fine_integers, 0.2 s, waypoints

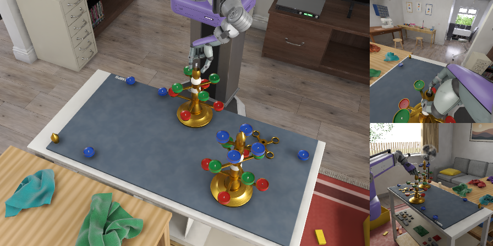R 521 256 270, 50 7 -86, 11 -99 -1, 16, tips 15 20 122, 15 69 123, 7 33 70, -8 28 65, -17 31 57. Base. Camera 1427 774 1163, -56 -35 -76, -53 85 0
52074,25647,26992,-29889,-1604,-8039,1557,1519,2024,12193,1537,6870,12278,719,3292,7031,-789,2827,6529,-1740,3061,5673,0,0,0

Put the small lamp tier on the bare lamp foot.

52745,27919,31775,-29325,-3766,-7890,2832,1519,1324,12193,1537,8070,12278,619,3392,8031,-789,2929,7103,-1740,3161,6573,-6,1,1
